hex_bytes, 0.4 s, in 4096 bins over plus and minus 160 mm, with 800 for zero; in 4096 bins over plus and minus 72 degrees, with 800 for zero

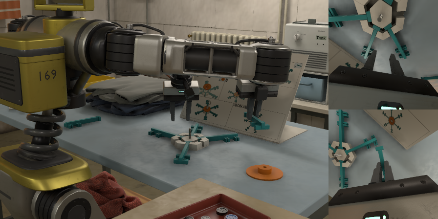R 263 361 1254, -3 96 29, 99 -1 15, 9. L 52 400 1369, 0 96 28, -100 1 -2, 38. Base. Camera 1269, 0 26 96, 100 0 0

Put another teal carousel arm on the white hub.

84633C8F78EF82D52DFFF66FC6C7947438BA48CA84800800800
